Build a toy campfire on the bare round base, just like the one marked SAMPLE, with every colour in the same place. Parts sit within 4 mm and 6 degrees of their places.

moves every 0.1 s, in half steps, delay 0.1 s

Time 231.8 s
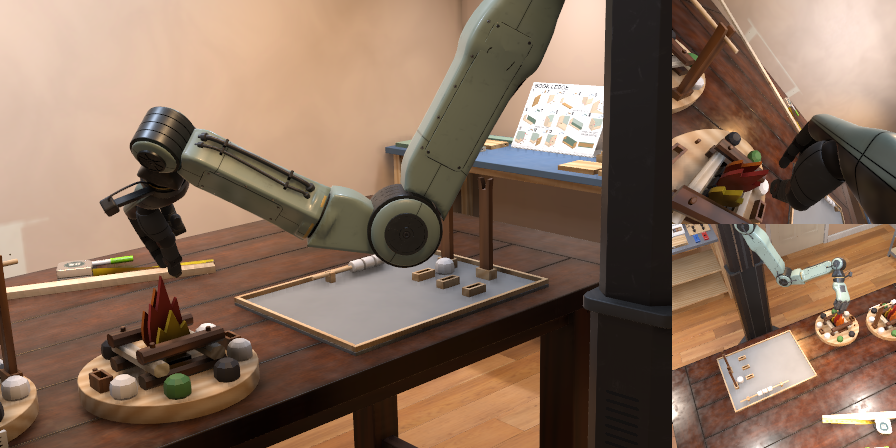C515 R433606592519595525444490582013t519534648i520578650m508553590r486548579e521586557

R571512575504492496500t500489500i499511500
R571512577504492496500
R571514577504492496500
R573514577506492496500
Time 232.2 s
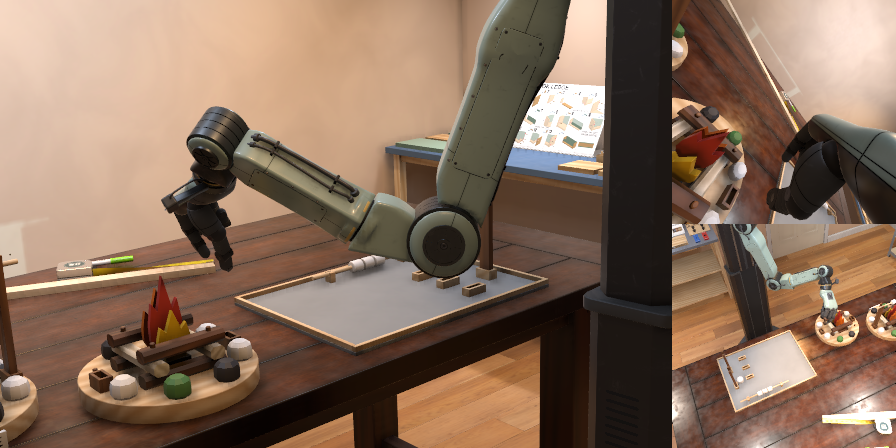C515 R449609608520594527439490578030t519522648i520590650m508553590r486548579e535593562

R573512577506492496500
R571512575504492494500
R571514575504494494500
R571514575506494496500
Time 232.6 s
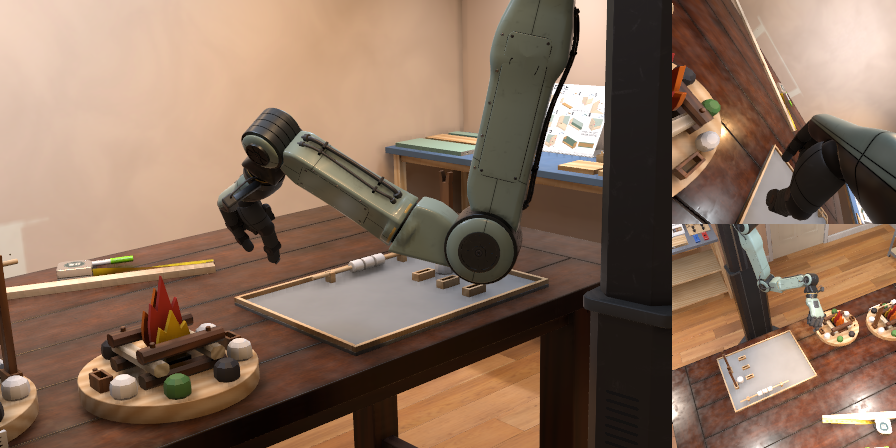C515 R466611625522593531433491574031t519521648i519591650m508553590r486548579e550596565

R571512575506492496500
R573512577506492496500
R573514577506492496500
R573514575504492496500
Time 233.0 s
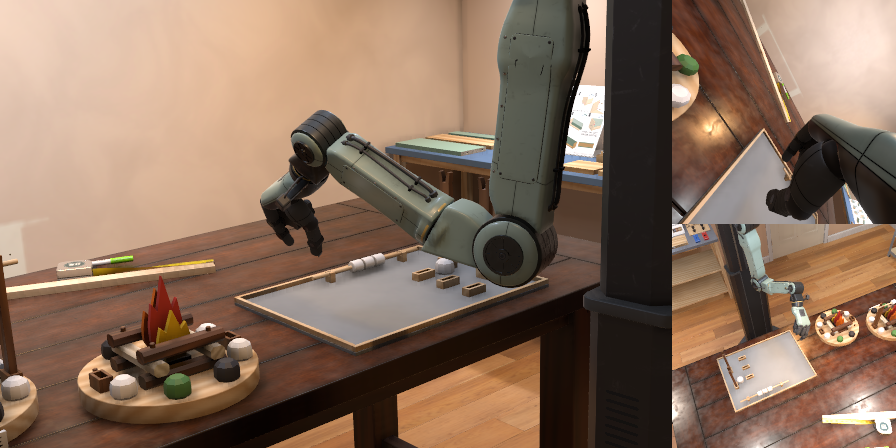C515 R483614642523591535429491569031t519521648i519591650m508553590r486548579e561598564

R571512577504492496500
R571512577506492496500
R571512575506492496500
R571514575504494494500
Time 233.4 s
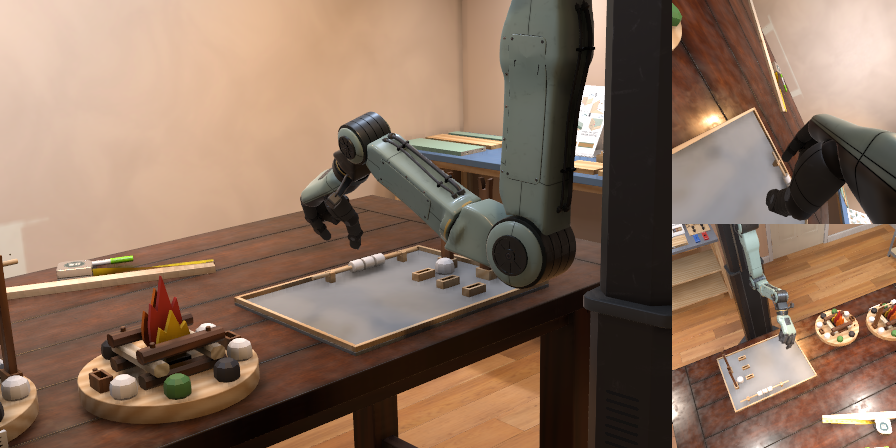C515 R499617660523589539424492564031t519521648i519591650m508553590r486548579e566598562

R573514577504494494500
R571512577504492494500
R571512577504492494500
R571512577504492496500
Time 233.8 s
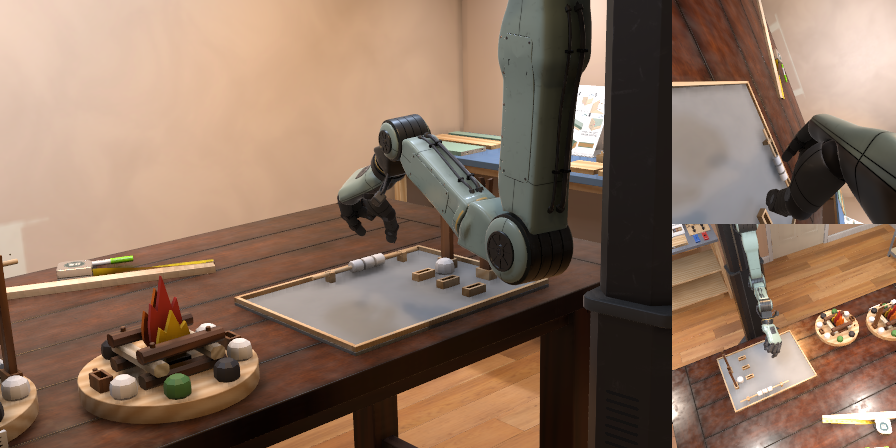C515 R516620677524587542420494559031t519521648i519591650m508553590r486548579e565598565

R571512577504492496500
R573512575504494494500
R571516575505492492500
R569522573505488492500
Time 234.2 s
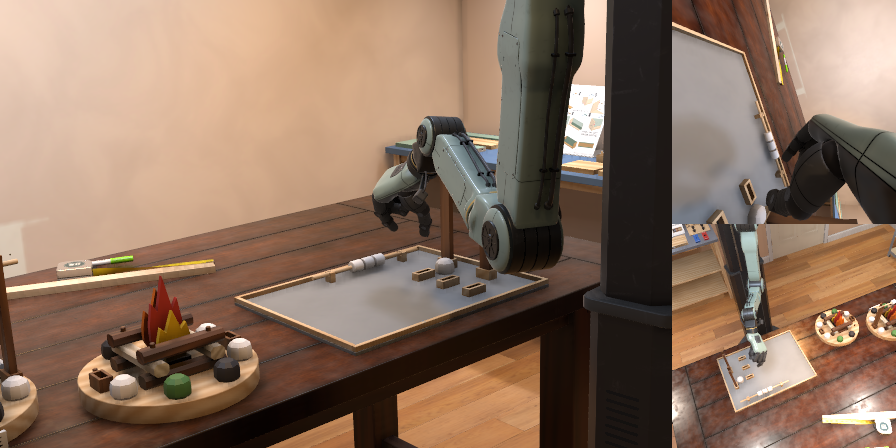C515 R532623694525585545416496554031t519521648i519591650m508553590r486548579e565597574

R567534570505488492500
R563548566504492494500
R547556549502496496500
R526554528502496496500
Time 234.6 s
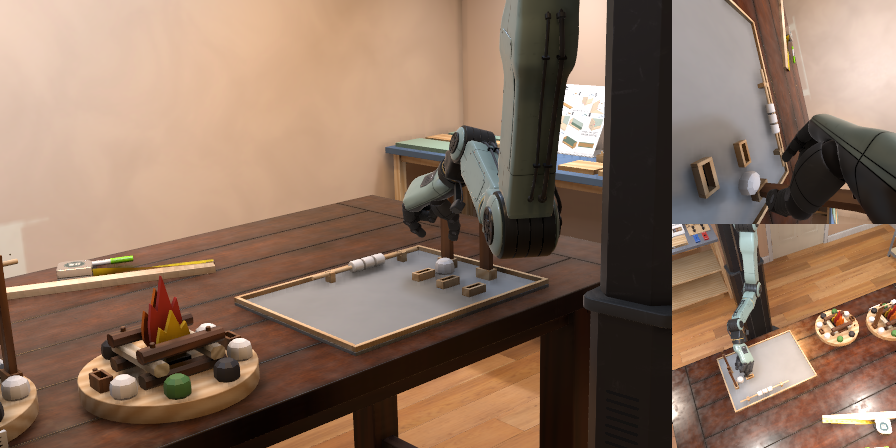C515 R547632709526583550412499547031t519521648i519591650m508553590r486548579e566595584

R511540509
R502518500
hold
hold
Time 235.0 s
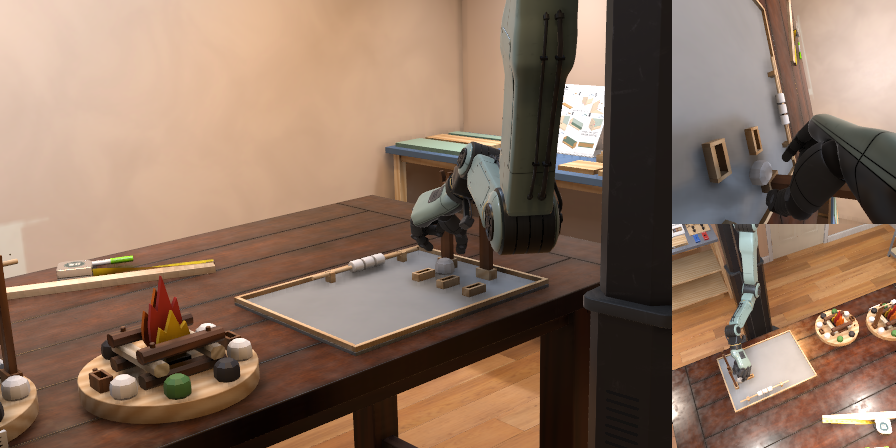C515 R550639712526582551411500546031t519521648i519591650m508553590r486548579e567594587

hold
R498520500500502500500
R498540498500504500500
R498542498
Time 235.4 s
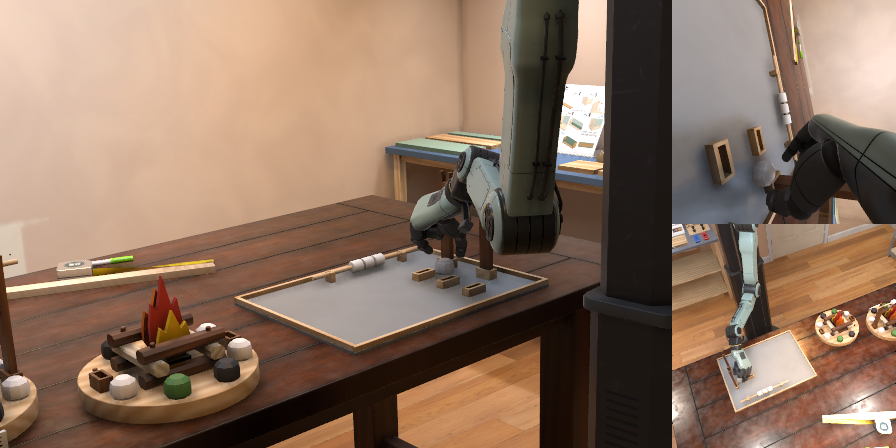C515 R549642712527582550412500547031t519521648i519591650m508553590r486548579e567594587

R498532498
R500516500
R500506500
R500500500
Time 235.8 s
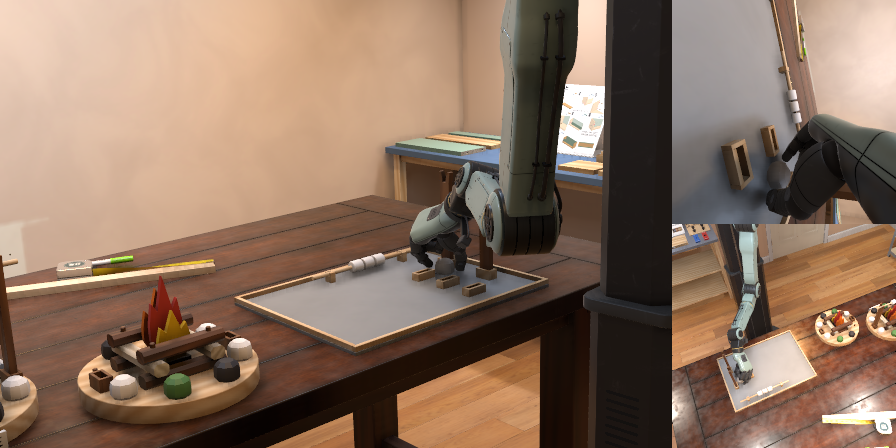C515 R549648712527582550412500548031t519521648i519591650m508553590r486548579e567595586

hold
Rt500503500i500498500
Rt500506500i500495500
Ri500495500
Rt500504500i500495500
Rt500503500i500495500
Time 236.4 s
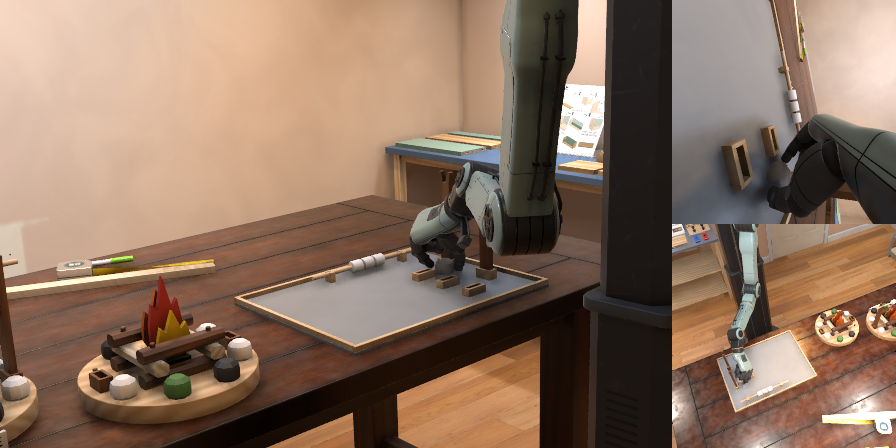C515 R549648711527582550412500548025t519526648i520587650m508552589r486548579e567595586

Rt500503500i500495500
Rt500499500i500499500
Rt501505499i501493499m500500499r500500499
Rt501512498i502487497m500500496r500500497
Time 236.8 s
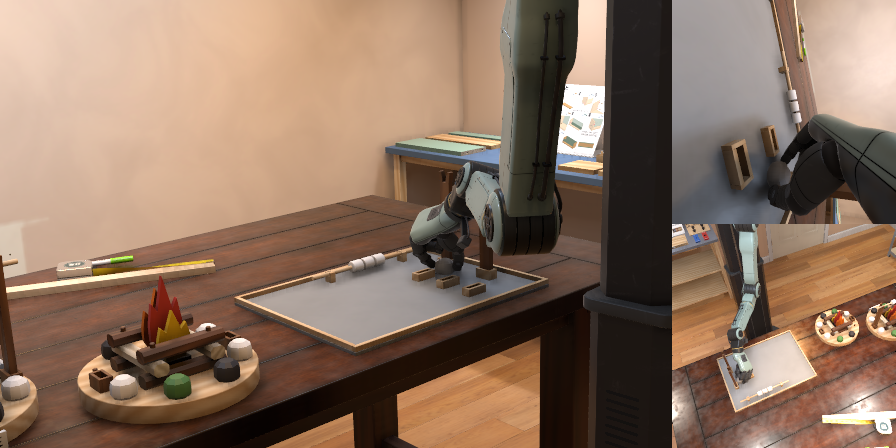C515 R549648711527582550412500548022t519528649i520584650m508552589r486548579e567595586

Rt501518496i502482495r500500496
R500498500m500500496
R500488500t501518496i502483496m500500496r500500497
R500476498m500500496r500500497
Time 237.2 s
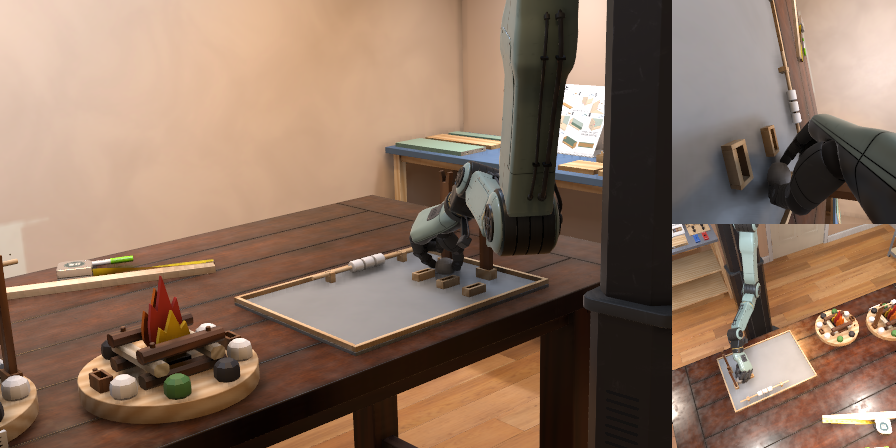C515 R549648711527582550412500548018t520530648i520581650m508553585r486548576e567595586

R500468494496490500500m500500496r500501497
R495464486494480502500m500500496r500501497
R466466468494486502500
R432476446496494502500m500500497r500501497
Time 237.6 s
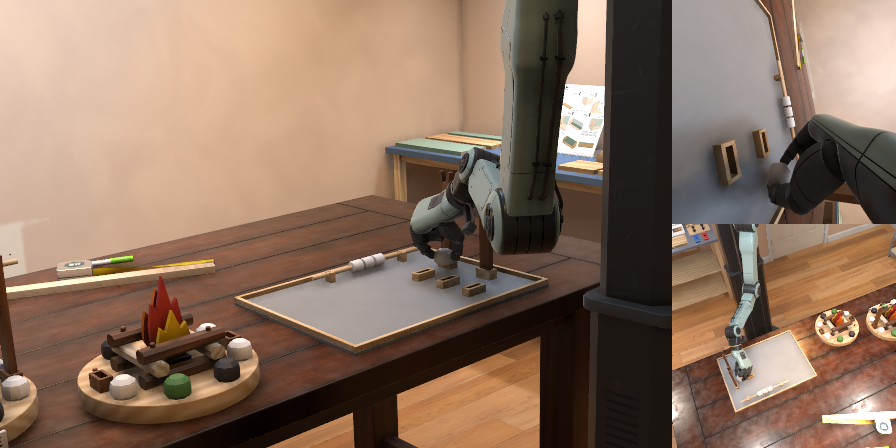C515 R548641710523583550409500541018t519530649i520581650m508553580r486549572e568594587

R417484435
R415486434m500501498r500501497
R415486436
R418486437
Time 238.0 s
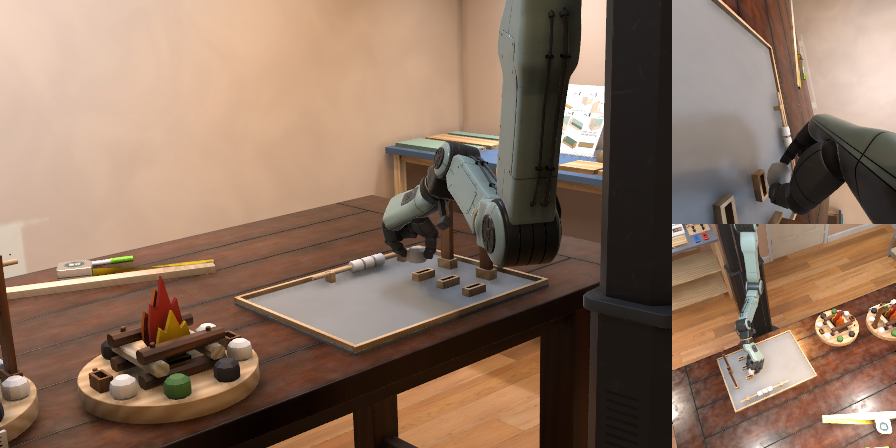C515 R531636697521584550408500539018t519530649i520581650m508553577r486550568e565597577

R418486439500498500500
R418488437
R417488435
R415486436
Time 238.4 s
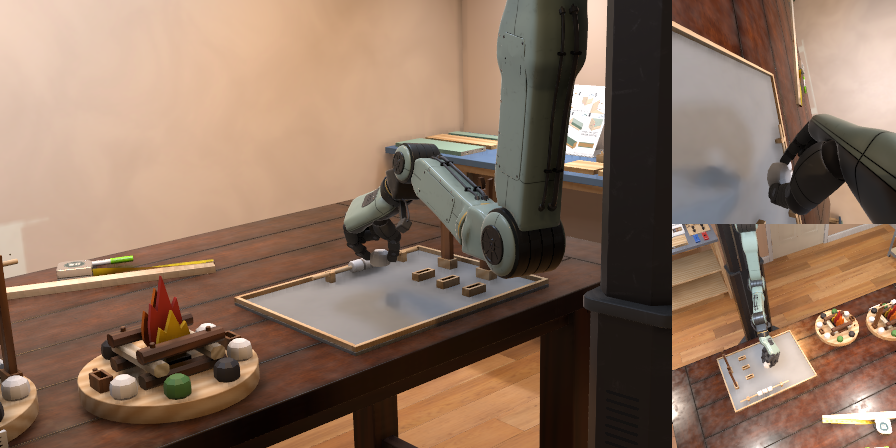C515 R513633683521584550408501538018t519530649i520581650m508554576r486551567e564598569

R418486437
R420488437
R418488437
R416486438
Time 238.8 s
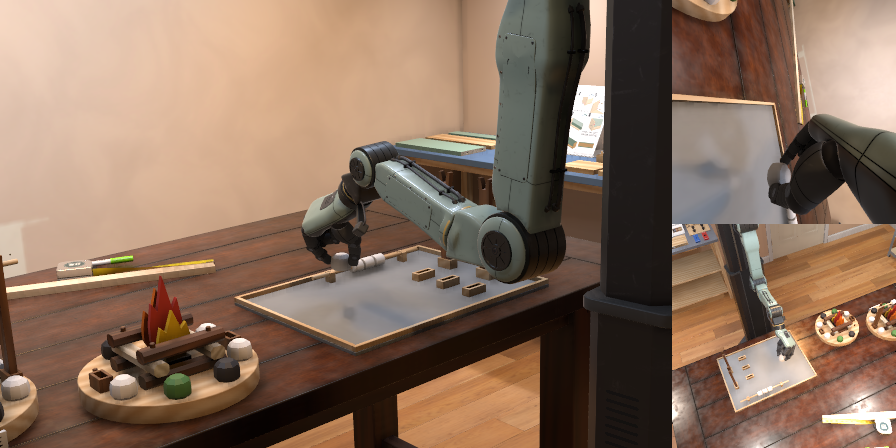C515 R494630669521584550408500538018t519530649i520581650m508554576r486551567e563598566

R416486438
R418486437
R418486437
R418488437
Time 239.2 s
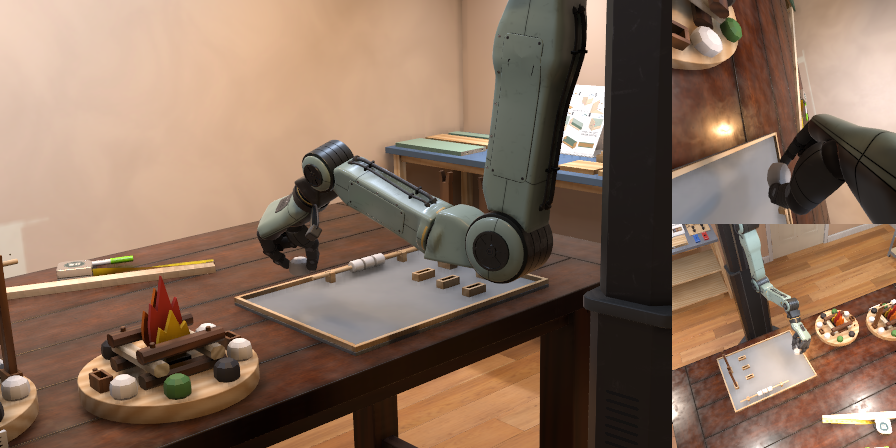C515 R475627655521584550408500538018t519530649i520581650m508554576r486551567e558597568

R418486437
R417486435
R417486435
R417486435
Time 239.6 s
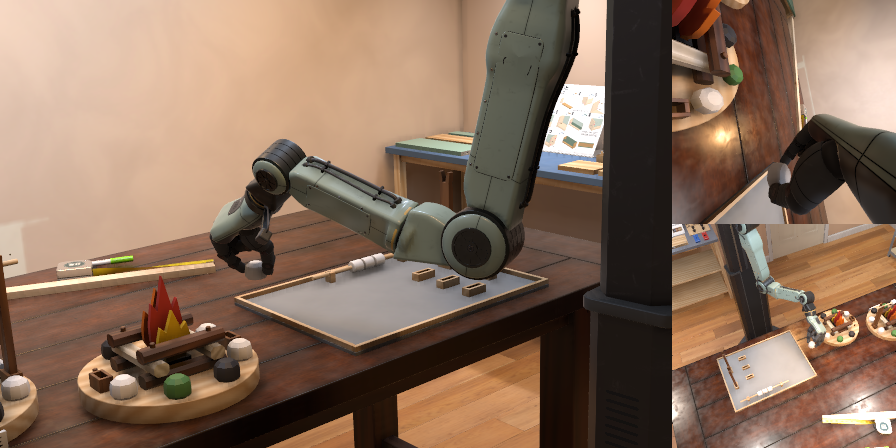C515 R456624641521584550408500538018t519530649i520581650m508554576r486551567e548596569

R419484433
R423482431
R425482429
R427482429
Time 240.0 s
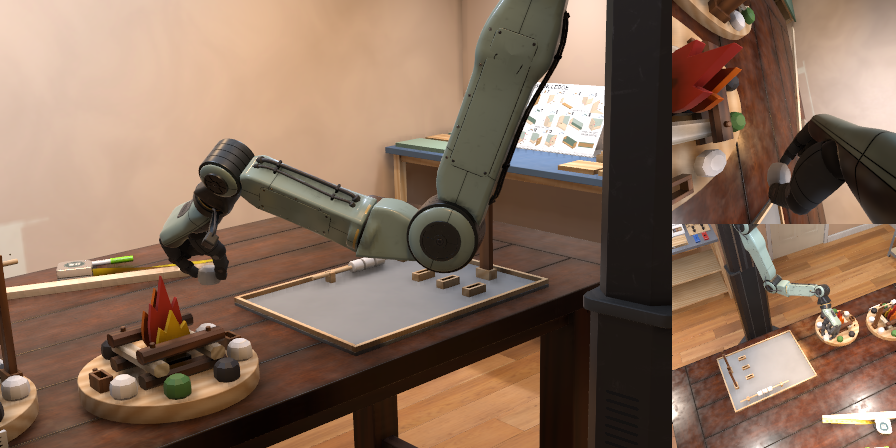C515 R438621627521584550408500538018t519530649i520581650m508554576r486551567e535592568

R429480425
R431478423
R435476422
R436478420
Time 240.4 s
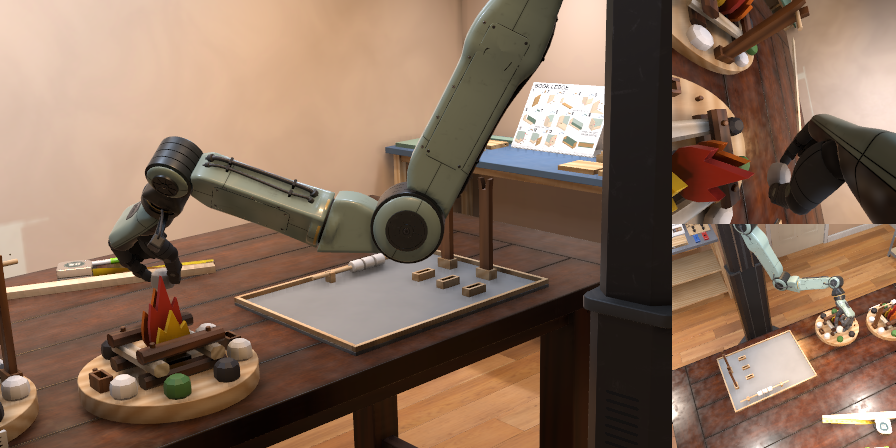C515 R422617610521584550408500538018t519530649i520581650m508554576r486551567e522587564

R438486416
R440498416
R444520420498498502500
R455544427498496502500
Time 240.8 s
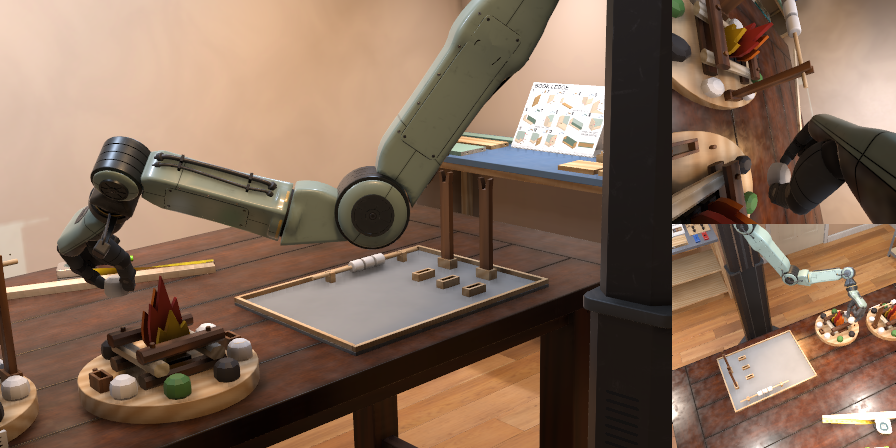C515 R407614592521584550408501538018t519530649i520581650m508554576r486551567e509579558

R476570447498496502500
R494588472498496502500
R505580490498496502500
R510560499
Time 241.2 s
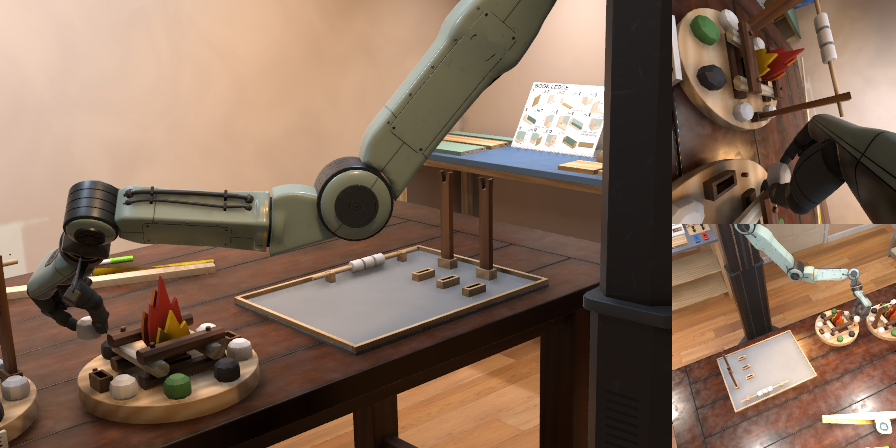C515 R401628580520584550407500536018t519530649i520581650m508554576r486551567e504575553

R508532503
hold
hold
hold
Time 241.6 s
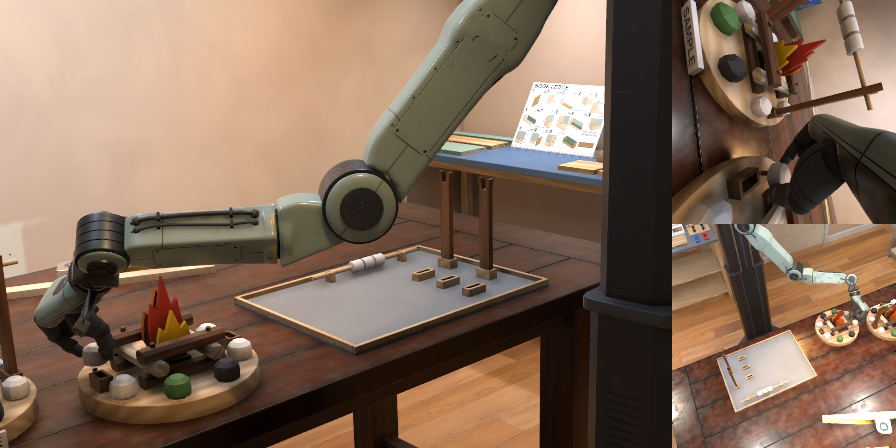C515 R402636580519585550406500535018t519530649i520581650m508554576r486551567e506576553

Rt502518496r500501500
hold
hold
R500502498500492500500
R500506498500484500500
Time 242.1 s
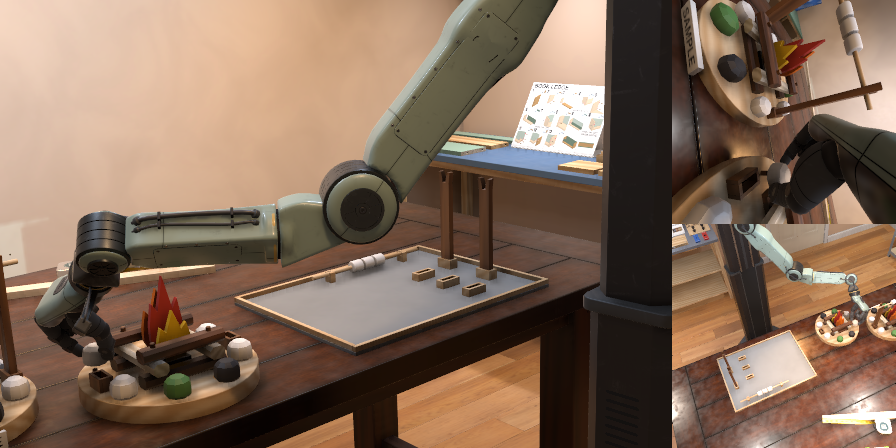C515 R402636580519585550406500535018t520530649i520581650m508554576r486552567e506577553

R502510498500486500500
R500510498500490500500
R500516500500494500500
R500518500
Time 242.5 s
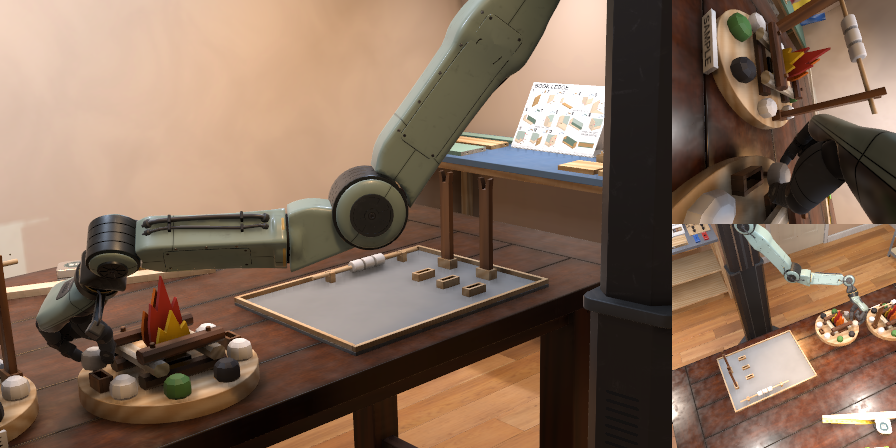C515 R402638579514585551403500526018t520531649i520581650m508554576r486552567e509579554

hold
hold
Rt505517496
R500510502
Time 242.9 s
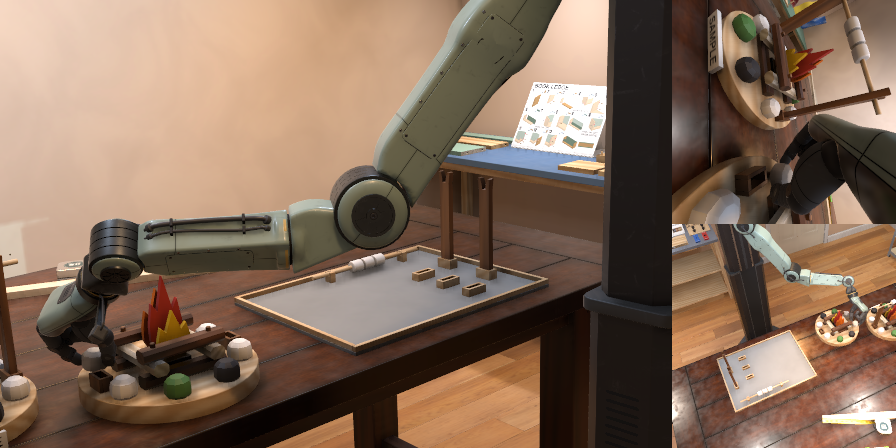C515 R402639579513585552403500525017t517531648i520581650m508554576r486552567e509579554

R500508502
R500496502
R500486502
R500486498504500502500
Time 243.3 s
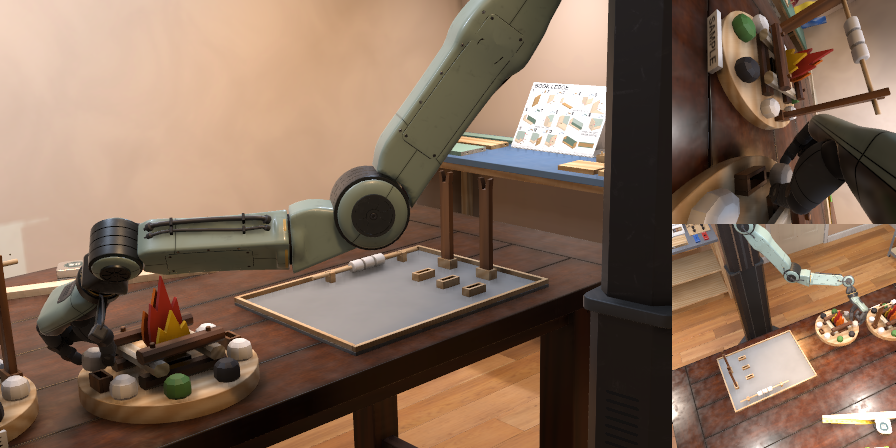C515 R402639579513585552403500525018t519530649i520580650m508554576r486552567e509579554

R502490494506498504500
hold
R500498498502500502500
hold
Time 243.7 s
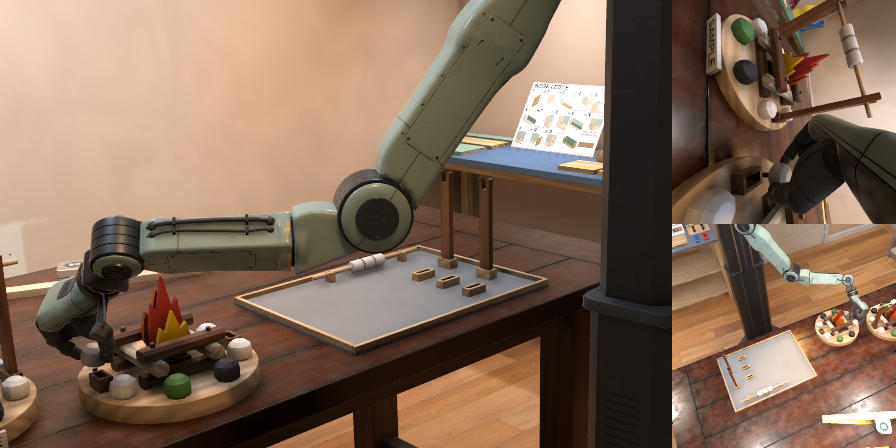C515 R402637578511583554403498524018t521530649i520580650m508554576r486552567e511580553

hold
R500500502
hold
hold
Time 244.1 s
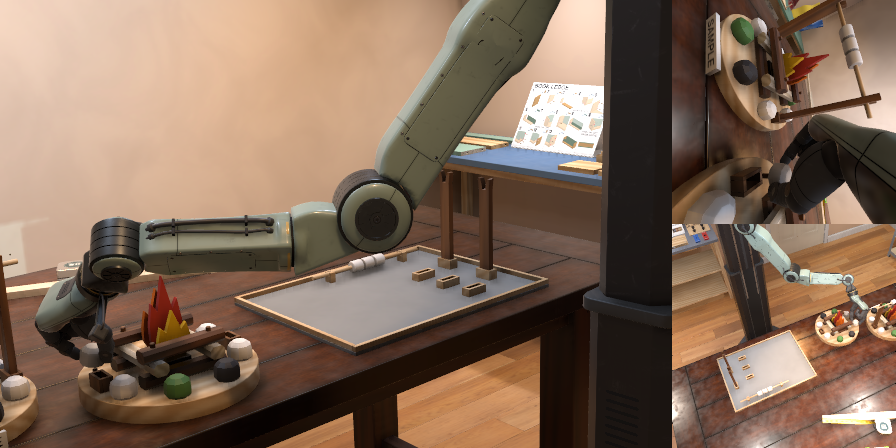C515 R401637579511583554403497524018t521530649i520580650m508554576r486552567e511580553

hold
hold
R500502500498498494500
R500502502495496488500
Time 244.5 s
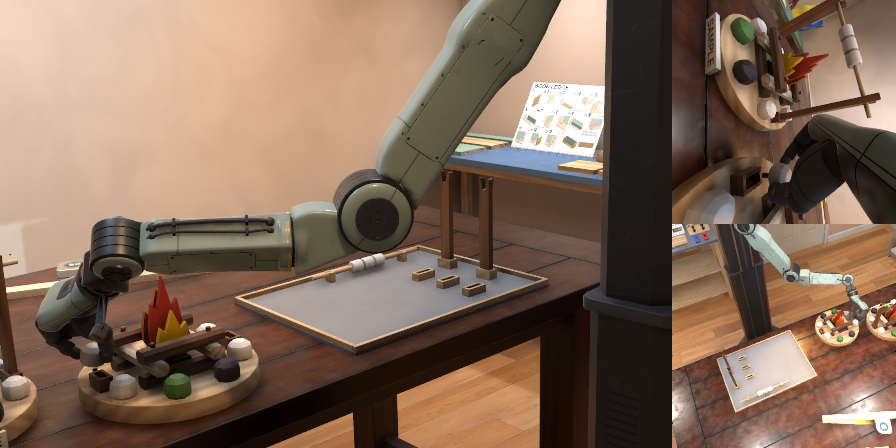C515 R401637579511583554403498524018t521530649i520580650m508554576r486552567e511580553

R498502502493496486500
R498504502491496485500
R500508502
R500512500498498496500
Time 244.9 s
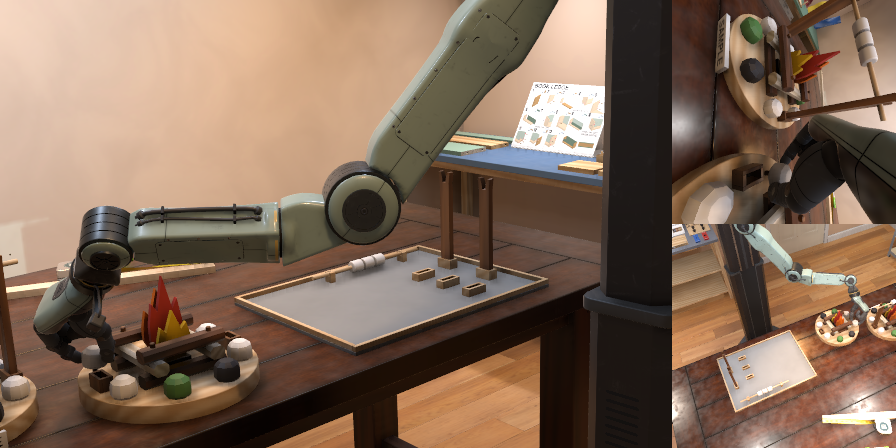C515 R402638579519584550403509521018t521530649i520580650m508554576r486552567e507577554

R500514500
R500514500
hold
hold
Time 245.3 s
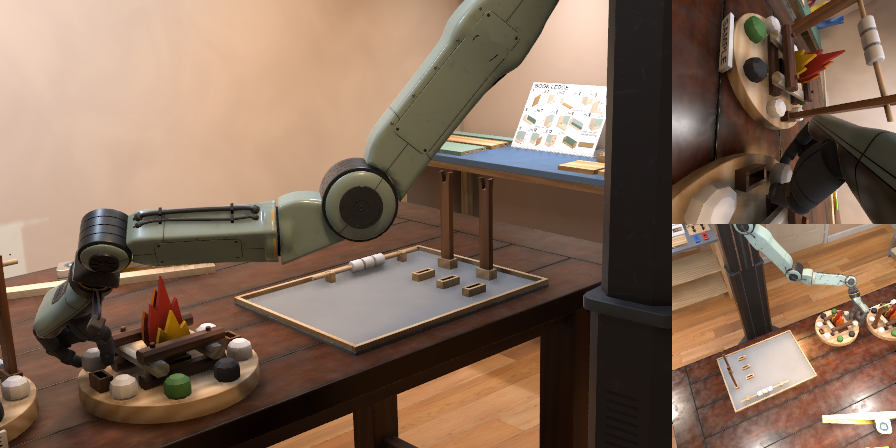C515 R401639579519584550402510520018t519530649i520580650m508554576r486552567e506576555

hold
R502500502
R502488502
R502486502498498502500
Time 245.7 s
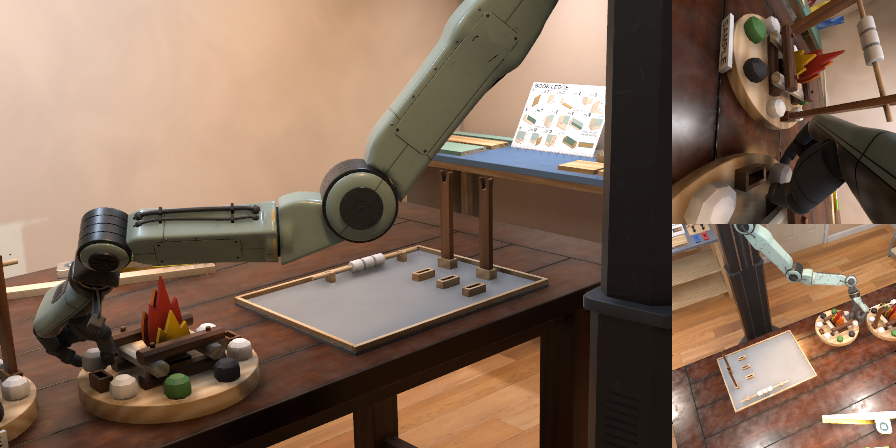C515 R402639579519584550403510520018t520530649i520580650m508554576r486552567e506577555

R502490500496494504500
hold
R500496500
hold
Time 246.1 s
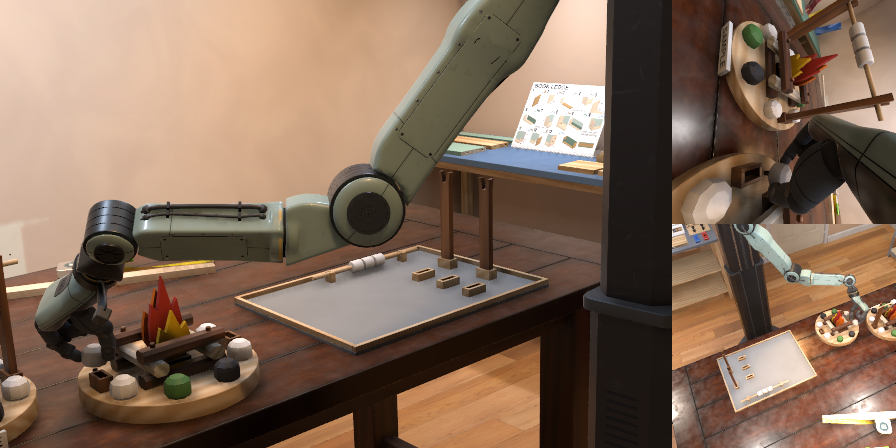C515 R402637579516586549402509517018t521530649i520580650m508554576r486552567e508579555

hold
hold
hold
Rt500518496i502485496
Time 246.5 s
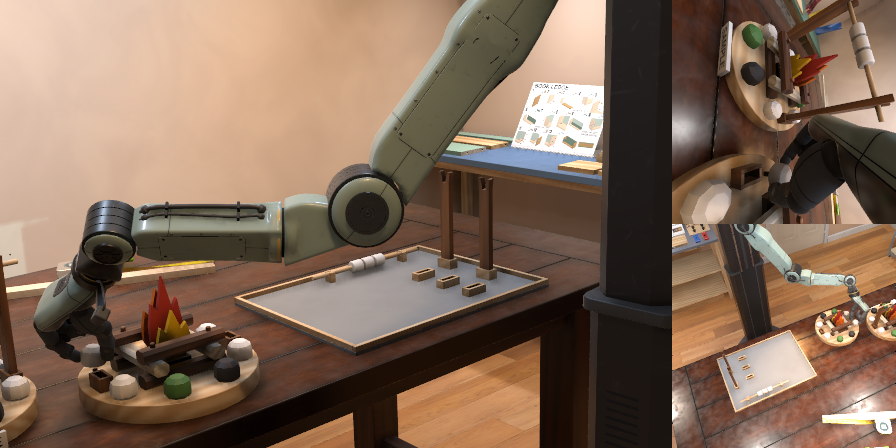C515 R401637579516586549402509517018t521530649i520580650m508554576r486552567e508578555

hold
hold
R500508500502504496500
R500514498502508494500
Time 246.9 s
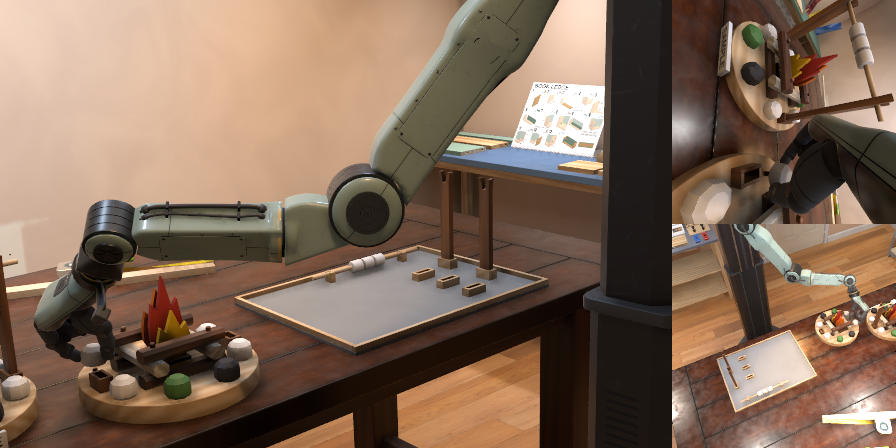C515 R402637579516586549402509517018t520531649i520580650m508554576r486552567e508578555

R498516498
R500516500
R502510502
hold
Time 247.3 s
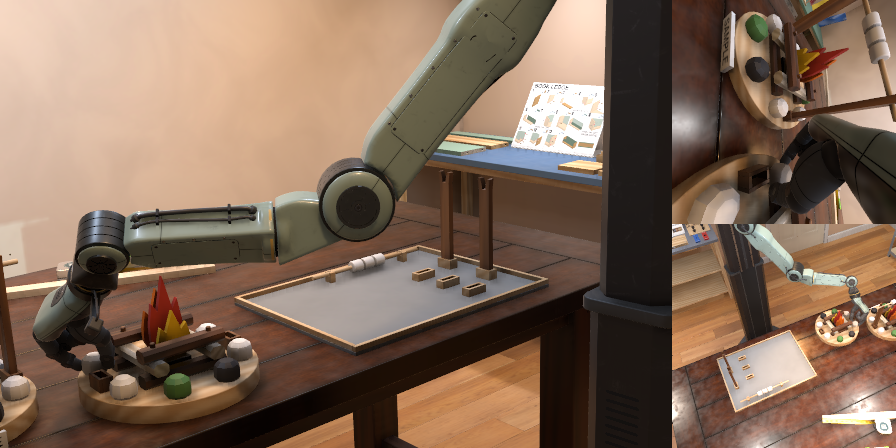C515 R402641578520585549403511521017t519531649i520581650m508554576r486552567e505576555

hold
R500508502
R500512500
R500508502
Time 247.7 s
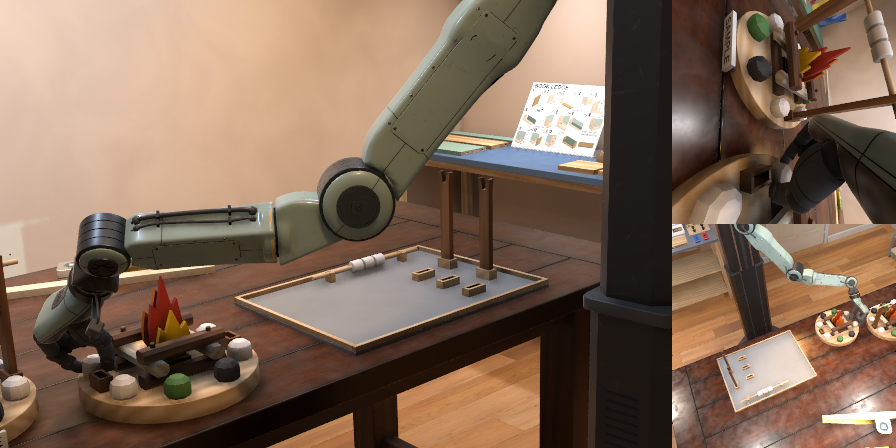C515 R402642578520585549403511520017t520531649i520581650m508554576r486552567e505576555

hold
hold
Rt502513497i502488497
Rt501504499i501496499
Rt500499500i500501500
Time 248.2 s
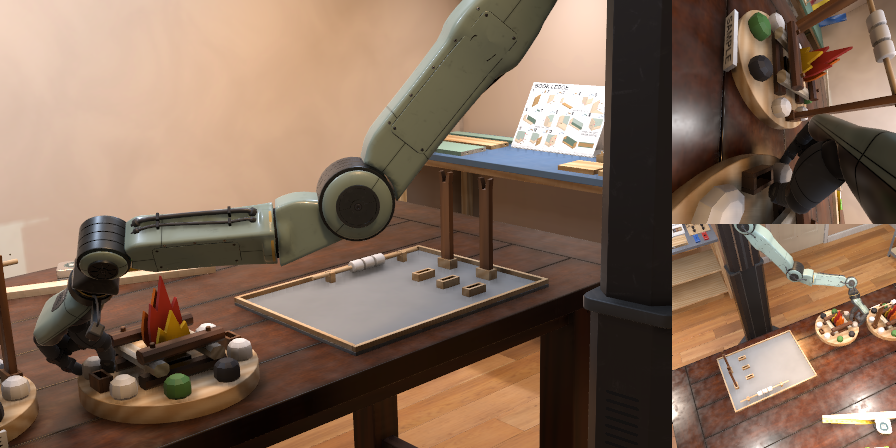C515 R402642578520585549403511520018t520531649i520581650m508554576r486552567e505576555

hold
Rt499500500
Rt499500500i500501500
Rt499497500i499503500
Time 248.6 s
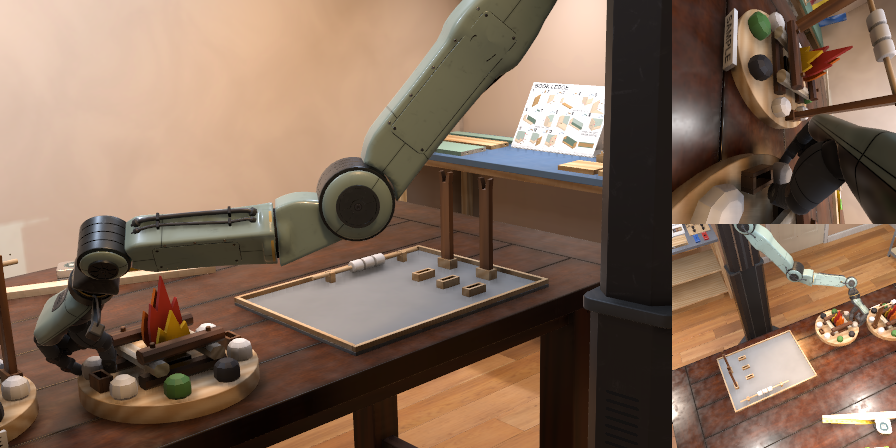C515 R402642579520585549403511520021t520529649i520583650m508554576r486552567e505576555

Rt500493500i499507500m500499504r500499503
Rt500492500i500508500m500499508r500499506
Rt500495500i500505500m500498509r500499506
Rt500499500i500501500m500500507r500499507
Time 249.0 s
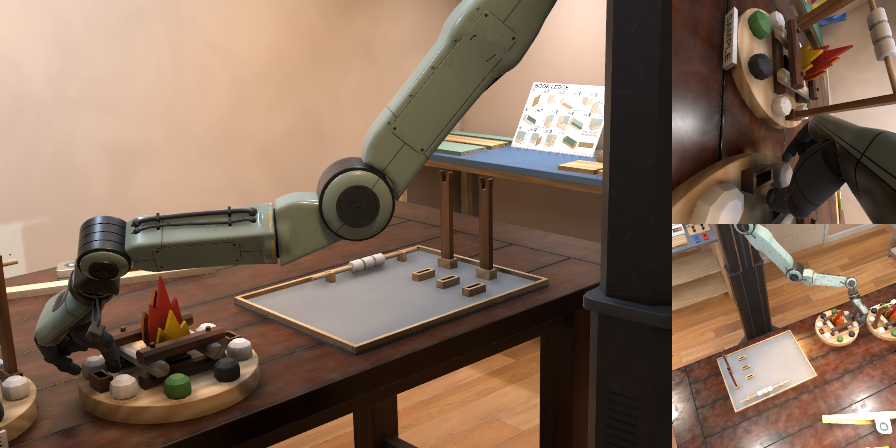C515 R402642579520585549403511521031t519522649i519590650m508552582r486551572e505576555

Rm500500505r500499506
R500498498r500498505
R500488500m500500502
R500476500
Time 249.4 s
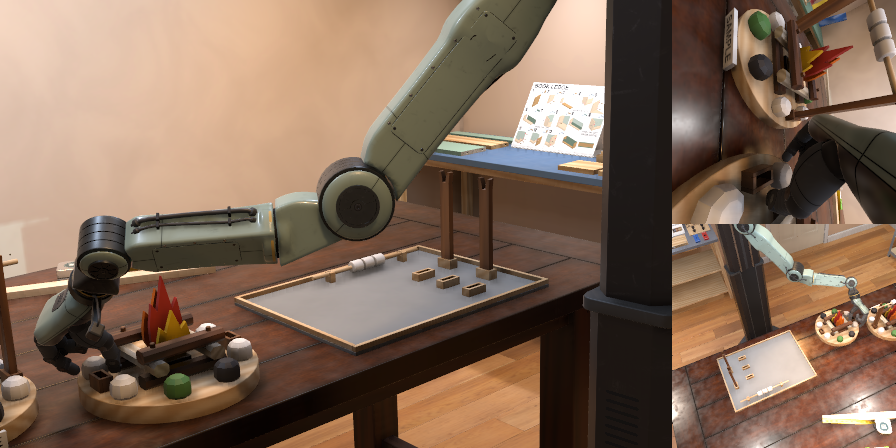C515 R402642579520585549403511521031t519522649i519591650m508552588r486549579e505576555

R500468500
R502468500
R502482500
R500496500
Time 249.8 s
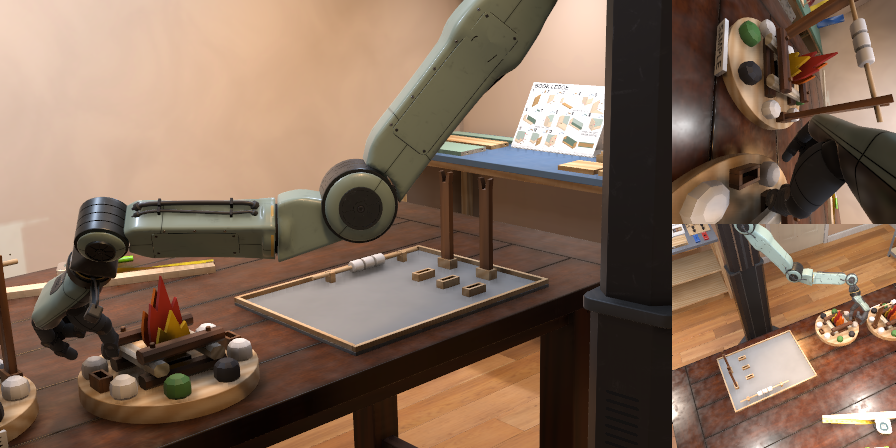C515 R402635578520585549403511520031t519522649i519591650m508552589r486548580e506577555

hold
hold
R502472502500502500500t500502500i500498500
R504442504498506502500t500503500i500497500
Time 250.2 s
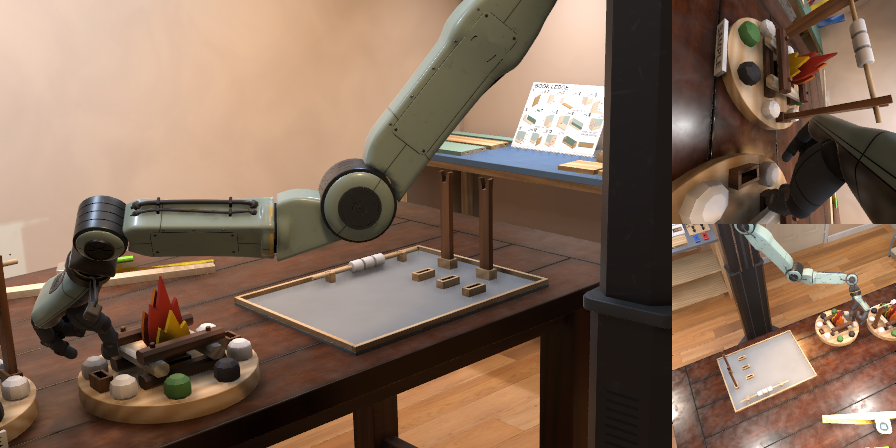C515 R402635579520585549403511521031t519522649i519591650m508552589r486548580e506576555

R509418507498508504500t501508499i501492499m500500498r500501498
R517406513498508506500t500502500i500498500m500501501r500501500
R527404520496510506500t500499500i500501500r500500501
R538408529496512504500
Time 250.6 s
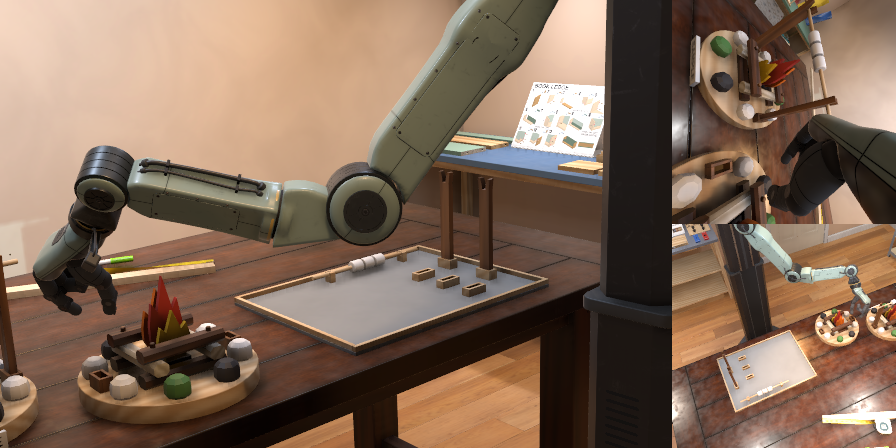C515 R404616580519587547404507526024t520527649i520586650m508552589r486549579e507578555

R549418539496512504500
R559430548496512504500
R570446555494514506500
R578462561494516506500
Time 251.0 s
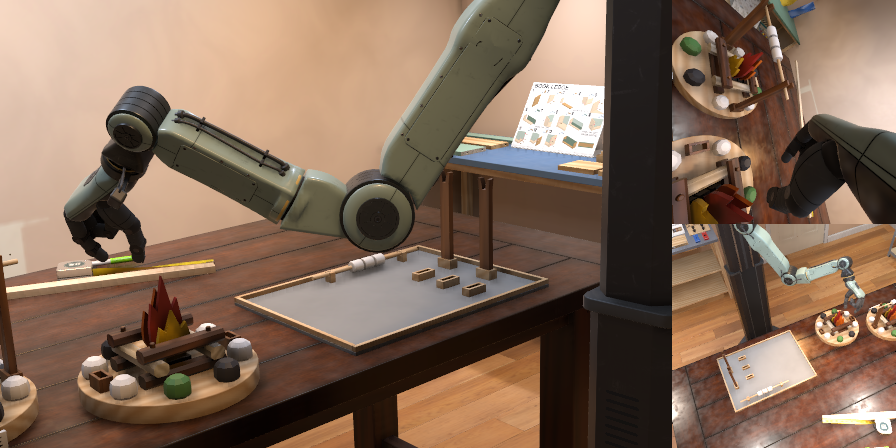C515 R416599589518589542406503534027t520524649i520588650m508553590r486548580e512581559

R582476563494514504500
R585486564494512504500
R585494566496512504500
R585498564496510502500
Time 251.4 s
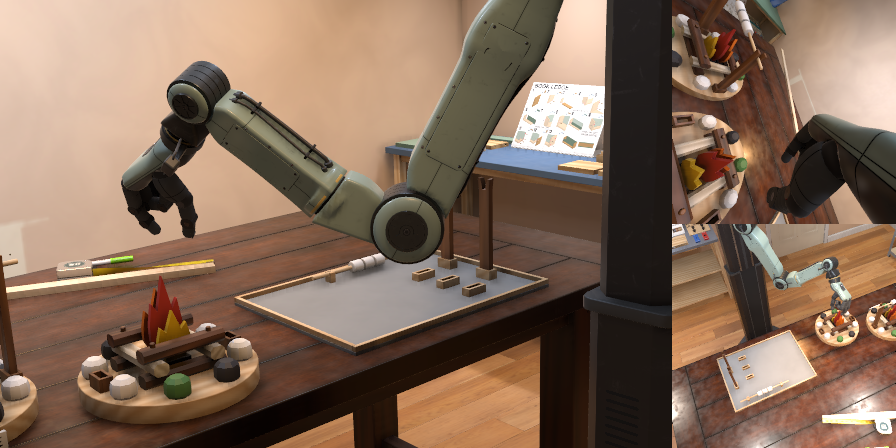C515 R435594602516592535409499542027t520524649i520588650m508553590r486548580e523587564

R585498564496510502500
R585498566496510502500
R585498564496510504500
R585498564496510504500
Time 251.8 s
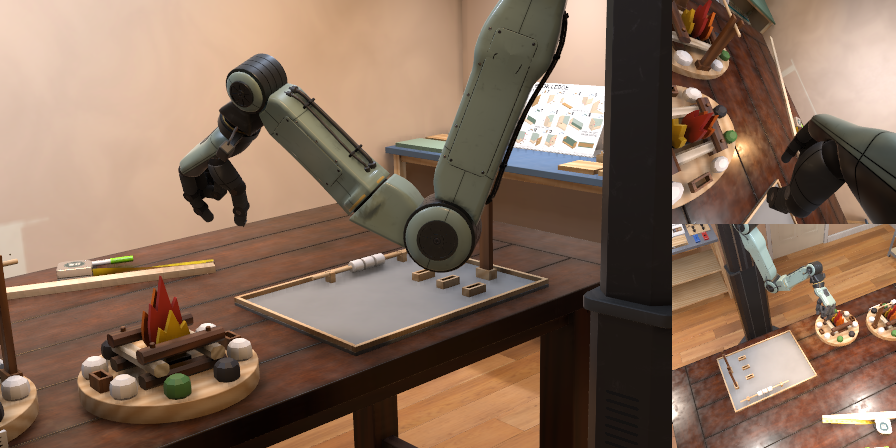C515 R454594616515594531413498549027t520524649i520588650m508553590r486548580e536592568

R585498564496510502500
R584498562496510502500
R582498563496510504500
R583498565496510504500
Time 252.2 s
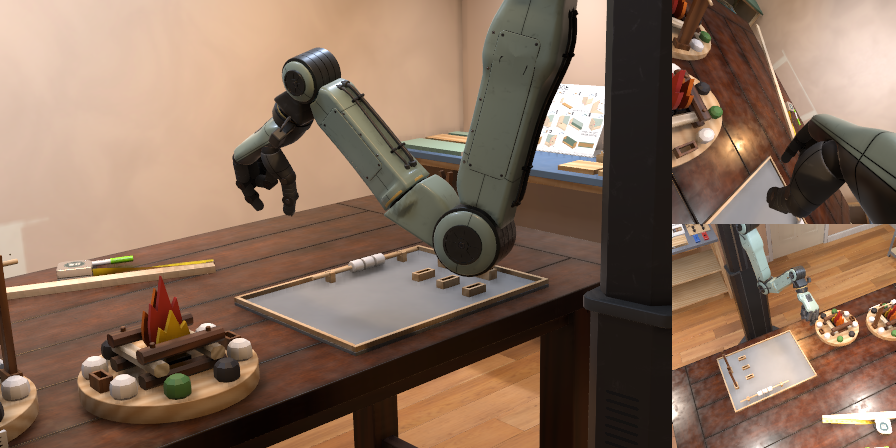C515 R473593630513595527417496555027t520524649i520588650m508553590r486548580e547595571

R585496564496510504500
R582496563496510504500
R582498563496508502500
R585498564496508502500
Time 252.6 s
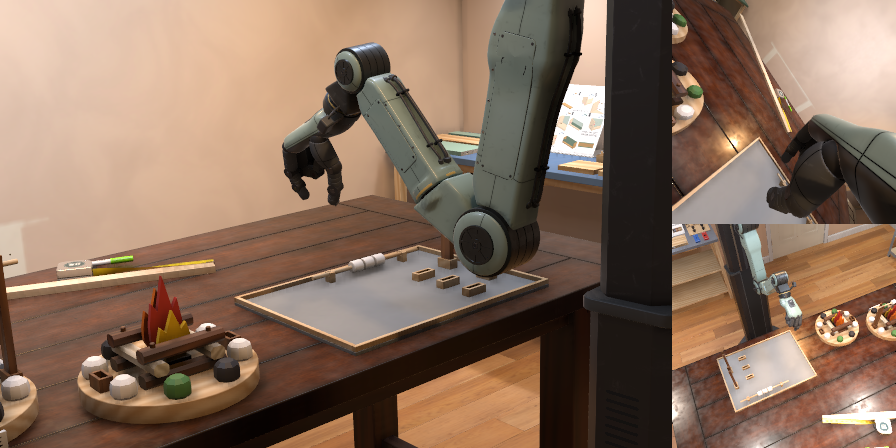C515 R491593644511597522421495561027t520524649i520588650m508553590r486548580e555597572

R583498565494510502500
R583498565494510502500
R583496565494508504500
R584496562494508504500
